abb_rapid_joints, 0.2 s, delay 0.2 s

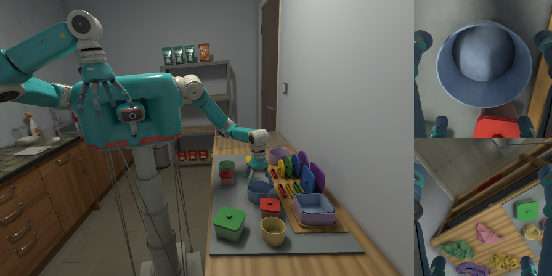R joints 102 24 -51 91 105 -112 3, 355 0 1386, 0 0 -100, 0 100 0, 126, tips 0 -73 123, 72 0 123, 0 72 123, -72 0 123. L joints -22 32 23 113 38 -100 -68, 204 530 950, 0 0 -100, -55 83 0, 122, tips 0 68 123, 67 0 123, 0 -67 124, -68 0 124. Torso joints 663. Base. Camera 1001 215 1485, -93 11 -34, 15 99 -9
T_ROB_R: MoveAbsJ [101.7,24.2,-51.3,91.3,104.8,-111.7,3.5], vmax, fine, tool0;
T_ROB_R: g_MoveTo 126.1;
T_ROB_R: Set_thumb [0.0,-72.6,123.2];
T_ROB_R: Set_index [72.4,0.0,123.3];
T_ROB_R: Set_middle [0.0,72.4,123.3];
T_ROB_R: Set_ring [-72.4,0.0,123.3];
T_ROB_L: MoveAbsJ [-21.9,32.1,22.5,112.7,38.3,-100.4,-68.0], vmax, fine, tool0;
T_ROB_L: g_MoveTo 122.0;
T_ROB_L: Set_thumb [0.0,68.1,123.1];
T_ROB_L: Set_index [67.3,0.0,123.2];
T_ROB_L: Set_middle [0.0,-67.4,123.6];
T_ROB_L: Set_ring [-67.5,0.0,123.5];
Set_torso [663.2];
Set_base [0.0,0.0,0.0];

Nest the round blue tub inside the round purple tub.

T_ROB_R: Set_thumb [0.0,-72.5,123.2];
T_ROB_R: Set_middle [0.0,72.3,123.3];
T_ROB_L: MoveAbsJ [-22.3,31.3,20.9,109.6,36.8,-96.2,-69.8], vmax, fine, tool0;
T_ROB_L: g_MoveTo 121.6;
T_ROB_L: Set_thumb [0.0,68.0,123.7];
T_ROB_L: Set_index [67.6,0.0,123.0];
T_ROB_L: Set_middle [0.0,-67.4,123.5];
T_ROB_L: Set_ring [-67.6,0.0,123.5];
Set_base [0.1,0.0,0.0];
